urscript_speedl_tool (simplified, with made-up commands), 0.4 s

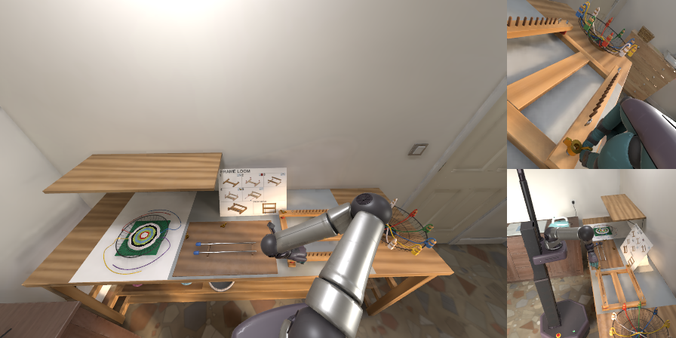R 194 799 381, 11 99 6, 97 -12 20, 0, tips 15 38 124, 17 52 126, 7 44 64, -10 42 57, -22 41 52. Base. Camera 887, 0 60 80, 100 0 0

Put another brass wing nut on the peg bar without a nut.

speedl(in_tool([0.000, 0.000, 0.004, 0.00, 0.00, 0.00]), a=5)
rq_move(254)
set_thumb([0.000, 0.000, 0.000])
set_index([0.000, 0.000, 0.000])
set_middle([0.000, 0.000, 0.000])
set_ring([0.000, 0.000, 0.000])
set_little([0.000, 0.000, 0.000])
set_base([0.000, 0.000, 0.000])
